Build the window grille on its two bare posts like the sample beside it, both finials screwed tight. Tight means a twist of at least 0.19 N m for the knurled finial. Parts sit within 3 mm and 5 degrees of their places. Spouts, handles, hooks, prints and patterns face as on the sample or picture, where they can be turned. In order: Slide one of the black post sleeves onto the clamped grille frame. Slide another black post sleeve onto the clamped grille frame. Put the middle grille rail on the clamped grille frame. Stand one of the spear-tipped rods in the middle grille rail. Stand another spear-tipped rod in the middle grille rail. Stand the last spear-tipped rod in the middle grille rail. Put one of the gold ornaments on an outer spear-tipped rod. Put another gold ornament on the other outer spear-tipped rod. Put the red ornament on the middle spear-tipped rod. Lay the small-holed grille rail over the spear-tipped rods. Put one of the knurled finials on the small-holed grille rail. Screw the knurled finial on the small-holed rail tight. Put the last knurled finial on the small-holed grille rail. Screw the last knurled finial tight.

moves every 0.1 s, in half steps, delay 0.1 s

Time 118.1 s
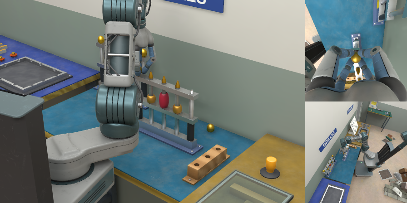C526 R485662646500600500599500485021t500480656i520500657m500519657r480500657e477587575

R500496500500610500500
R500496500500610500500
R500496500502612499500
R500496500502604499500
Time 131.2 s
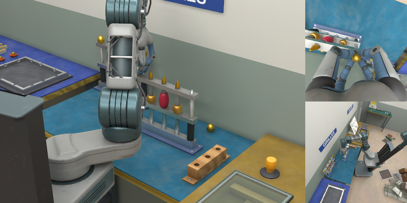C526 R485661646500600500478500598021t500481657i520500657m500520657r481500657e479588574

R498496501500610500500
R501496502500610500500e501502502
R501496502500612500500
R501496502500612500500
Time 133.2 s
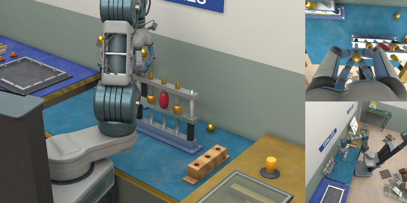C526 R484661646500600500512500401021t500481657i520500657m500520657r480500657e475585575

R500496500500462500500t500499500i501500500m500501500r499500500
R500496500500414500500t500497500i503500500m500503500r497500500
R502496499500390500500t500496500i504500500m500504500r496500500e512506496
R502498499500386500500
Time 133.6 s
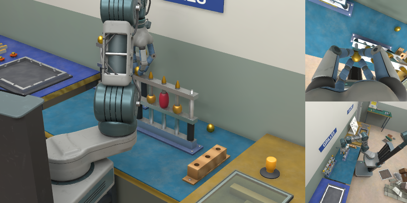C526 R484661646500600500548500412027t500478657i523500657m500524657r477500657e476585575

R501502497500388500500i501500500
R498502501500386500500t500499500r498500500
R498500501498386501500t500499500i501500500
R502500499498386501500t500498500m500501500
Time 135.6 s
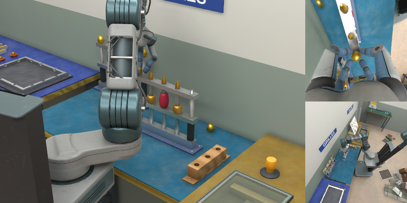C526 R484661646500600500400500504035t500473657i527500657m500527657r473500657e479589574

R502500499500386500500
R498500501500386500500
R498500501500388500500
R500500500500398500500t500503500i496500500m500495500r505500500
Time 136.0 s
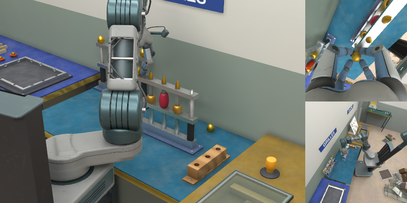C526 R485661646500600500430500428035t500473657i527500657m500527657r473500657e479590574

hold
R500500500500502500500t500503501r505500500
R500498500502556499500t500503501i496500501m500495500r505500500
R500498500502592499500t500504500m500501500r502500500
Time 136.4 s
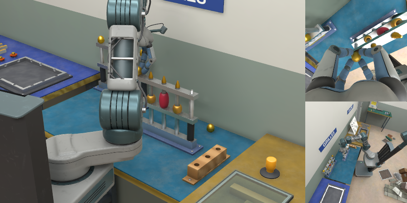C526 R485661646500600500450500413027t500476657i523500657m500523658r477500658e479590574

R500500500500608500500t500505500i496500500m500501500r500500499e502502499
R500500500500610500500t500504498i494500497m500493497r507500497
R500500500500610500500t500511494i482500490m500480491r520500490
R498500501500612500500t500518490i471500483m500470483r531500483
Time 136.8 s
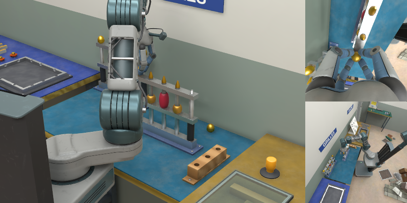C526 R485661646500600500404500473024t500479658i521500658m500522657r479500657e479590574

R500500500501612502500t500520488i468500480m500468480r533500480
R500498500500610500500m500469481r532500480
R500498500500610500500
R500498500500612500500
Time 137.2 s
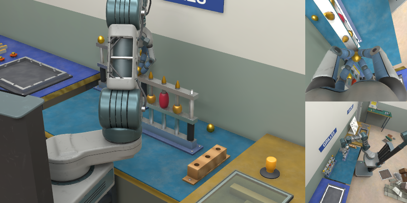C526 R485661646500600500414500551021t500480656i520500657m500520657r480500657e479589574

R500498500500612500500e503502501
R500498500500610500500
R500498500500610500500
R499498503500610500500
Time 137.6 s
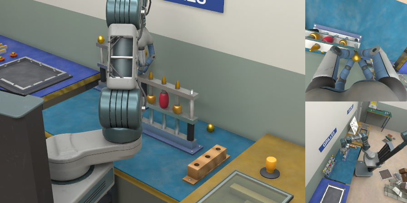C526 R485661646500600501479500598021t500480656i520500657m500520657r480500657e479588574

R501498502500610500500
R501498502500612500500
R501496502500612500500
R501496502500610500500
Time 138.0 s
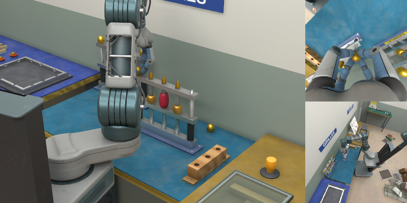C526 R485661646500600500556500583021t500480656i520500657m500520657r480500657e478587574

R501496502500610500500
R501496502500612500500e502502499
R501496502500612500500
R501496502502612499500
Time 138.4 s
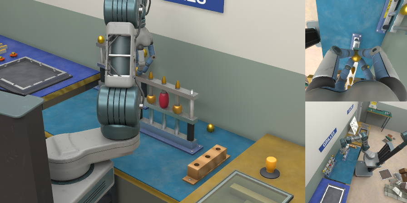C526 R484661646500600500599500516021t500480656i520500657m500520657r480500657e478587575

R501496502502612499500
R501496502502612499500
R501498502501612502500
R500498500501614502500
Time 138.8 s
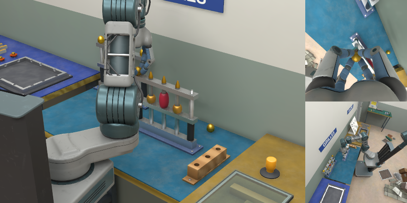C526 R484661646500600500580500441021t500480656i520500657m500520657r480500657e477586575

R502496499500616500500t500518490i469499480m500468480
R502496499500610500500
R502496499500572500500
hold
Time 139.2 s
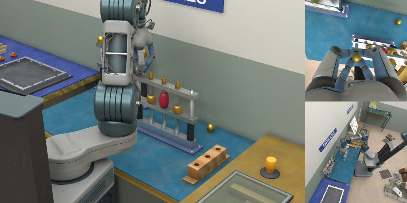C526 R484661646500600500519500402021t500481656i520500657m500521657r480500657e476585575

R500498500499510498500
hold
hold
hold
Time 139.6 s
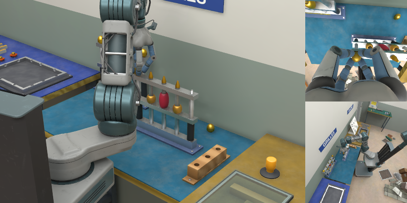C526 R484661646500600500514500401021t500481656i520500657m500521657r480500657e475585575

hold
R502498499
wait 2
Rt500509496i483500491m500482491r517500491
R502496499t500501500i499500500m500501500r501500500e507504496
Rt500498500i502500500m500502500r498500500e507504496
R501490497t500496500i504500500m500504500r496500500
R504470498500500500500t500491500i510500499m500509499r491500499
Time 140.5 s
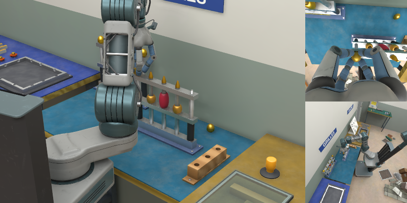C526 R485661646500600500512500401026t500478657i522500658m500523658r477500658e476586575

R508448498500496500500t500490501i509500500r491500499
R524442495500484500500t500494501m500505500r494500500
R545450491500468500500t500496500i504500500m500503500r496500500
R571476485498452501500t500498500i502500500
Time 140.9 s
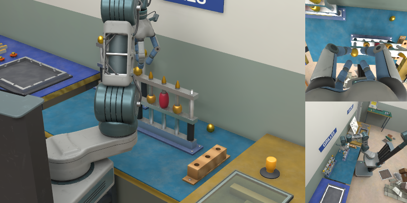C526 R487652645500600501517500401043t500469657i531500657m500531657r469500657e476585574

R589504480498438501500
R599524479500432500500m500501500
R601534479500430500500
R597544480500432500500
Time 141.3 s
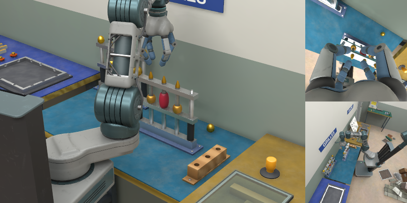C526 R505651642500600500556500417046t500467657i533500657m500533657r467500657e483586573

R592554483500436500500
R586564484502440499500
R581572482502442499500e546528502
R576576482502444499500e547532504
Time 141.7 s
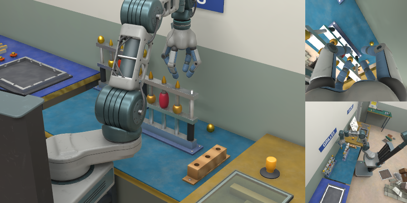C526 R524662638500600500588500452047t500467657i533500657m500533657r467500657e492590574

R573578486502448499500e544534507
R570580488503452496500
R564582490504456494500
R553586494510466488500
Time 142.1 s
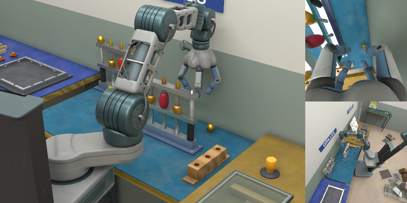C526 R540679635500600501599500489047t500467657i533500657m500533657r467500657e502598575

R538588501517478485500
R521578507520488481500
R511562508518496482500
R503536505513500489500
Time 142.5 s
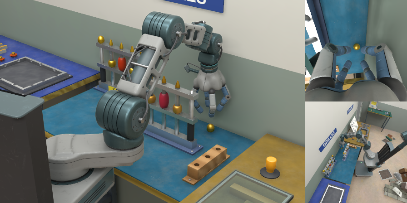C526 R550697634509599510599491507047t500467657i533500657m500533657r467500657e506602574

hold
hold
R499498503
R499504503
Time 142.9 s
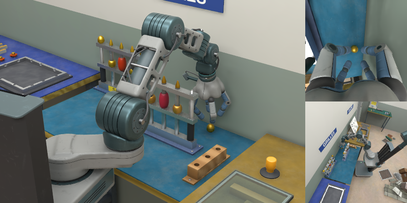C526 R550701635513598516599486506047t500467657i533500657m500533657r467500657e506602574

R502522504
R503542505
R503552505e512528514
R502550504t500504500i496500500m500495500r505500500e510526511
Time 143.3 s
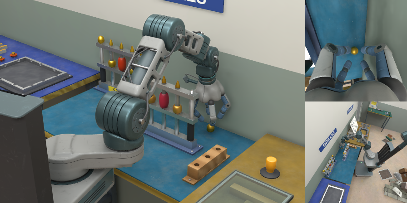C526 R551706636513598516599486506047t500467657i533500657m500533657r467500657e507604576

R502538499e509520509
R500526500t500504500i495500500m500495500e505514506
R501514502t500504500i495500500m500495500r505500500
Rt500504500i496500500m500495500r505500500
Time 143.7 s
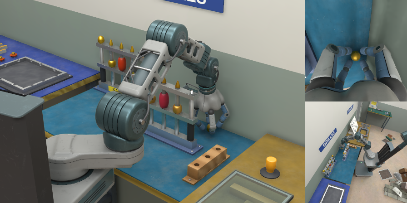C526 R551715636513598516599486506038t500471657i529500657m500529657r471500657e509609578

Rt500504500i495500500m500495500
Rt500504500i495500500m500495500r505500500
Rt500504500i495500500m500495500r505500500
Rt500504500i495500500m500495500r502500500
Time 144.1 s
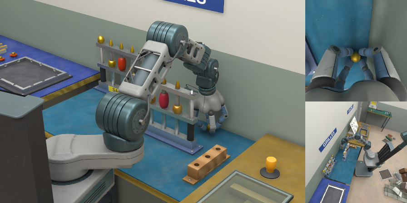C526 R551715637513598516599486506028t500476657i523500657m500523657r476500657e509610578

Rt500501500i499500500m500499500
Rt500508496i488500494m500487493r513500493
Rt500515492i477500487m500476486r525500486
Rr524500487
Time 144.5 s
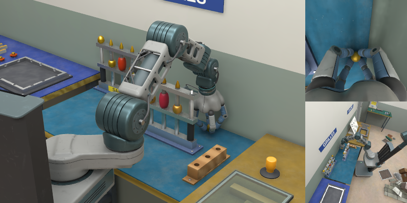C526 R551715637513598516599486506023t500478657i520500657m500520657r478500657e509610578

Rm500478488r522500488
R498500501
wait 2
R500500500
hold
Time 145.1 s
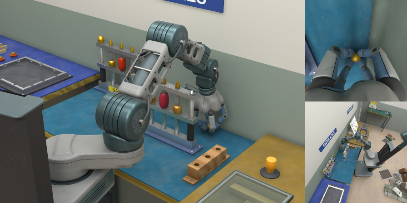C526 R551715637513598516599486506022t500479656i520500657m500520657r479500657e509610578

R498484496495498503500
R495456494487498511500
R487428493483494515500t500514493i477500487m500477487r523500488
R480412492480484514500
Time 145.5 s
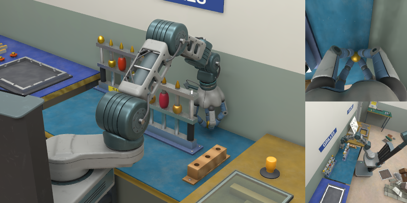C526 R550709636509599510599491508022t500479656i520500657m500520657r479500657e509608578

R472404494481468512500t500516491i474500484m500474484r526500485
R463404498488450508500t500518490i472500482m500471482r529500483
R460410500493436504500t500519489i470500481m500469480r530500481
R461416497496428502500t500519490
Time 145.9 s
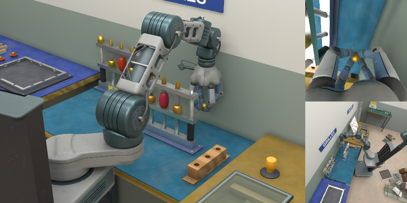C526 R543690634501600501593499536021t500479656i520500656m500520657r479500657e505602577

R462426496498424501500
R469434491498424501500
R473440487500424500500e485482474
R479446486500424500500e488488472
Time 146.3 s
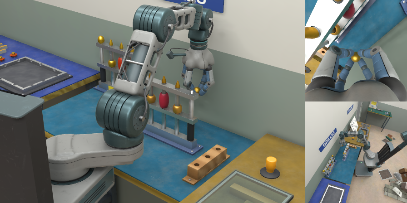C526 R536674633500600500561500579021t500479656i520500656m500520657r479500656e500596573

R484450481500424500500
R486452480498424501500
R489452479498424501500
R491452478498424501500
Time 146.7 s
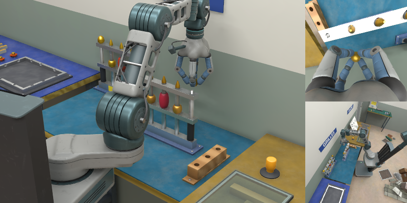C526 R533664629500600500509500600021t500479656i520500656m500520657r479500656e497593567

R495456476500424500500
R498462474500424500500
R499474471500424500500
R499486471500422500500
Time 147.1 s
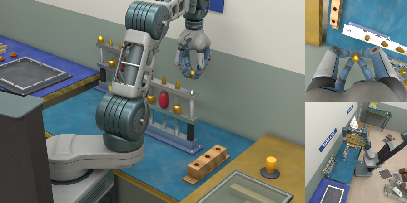C526 R532655624500600501455500589021t500479656i520500656m500520657r479500656e495590562

R499496471498422501500
R501500470498424501500
R501504470500424500500
R500504469500424500500
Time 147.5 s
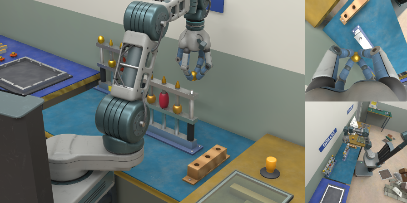C526 R532654618500600500414500551021t500479656i520500656m500520657r479500656e495589557

R498502470500424500500
R498502474500424500500
R496502475500426500500
R494502474500428500500e496500473
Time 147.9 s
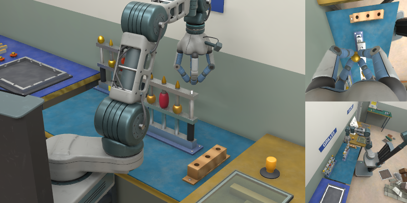C526 R531655611500600500400500497021t500479656i520500656m500520657r479500656e493588551

R494502479500434500500e497502477
R494502483500444500500
R496502491500462500500
R497500495500482500500
